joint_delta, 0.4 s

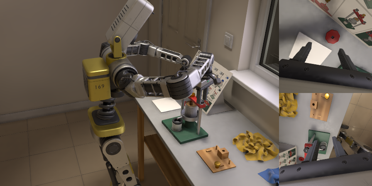R joints 134 62 -122 113 -69 89 108, 384 -282 316, 1 1 -100, -89 -47 -1, 39. L joints 76 32 -88 75 -100 82 65, 524 187 99, -1 0 -100, 37 -93 -1, 76. Torso joints 464. Base. Camera -305 -1435 1074, 27 83 -48, 95 -31 -1

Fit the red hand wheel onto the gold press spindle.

R522593505495466570352500 L457419491369482444463500 B500500500
